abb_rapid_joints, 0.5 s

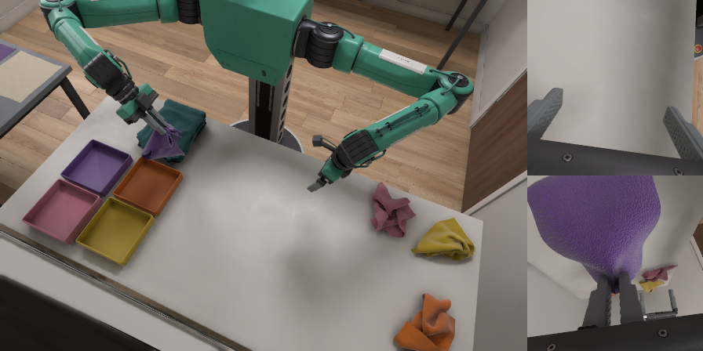R joints 97 47 -86 110 -63 62 -30, 539 -74 313, -1 64 -77, -100 -1 1, 10. L joints 94 87 -91 121 108 -84 -66, 421 395 207, -4 -31 -95, -99 17 -1, 110. Torso joints 611. Base. Camera 960 403 1049, -47 -17 -86, -41 91 4
T_ROB_R: MoveAbsJ [96.8,46.8,-85.8,109.8,-63.3,61.8,-30.3], vmax, fine, tool0;
T_ROB_R: g_MoveTo 9.7;
T_ROB_L: MoveAbsJ [93.8,87.3,-91.3,121.3,107.6,-84.0,-66.2], vmax, fine, tool0;
T_ROB_L: g_MoveTo 110.0;
Set_torso [611.1];
Set_base [0.0,0.0,0.0];

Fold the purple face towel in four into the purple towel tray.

T_ROB_R: g_MoveTo 7.8;
Set_base [0.0,-0.1,0.0];
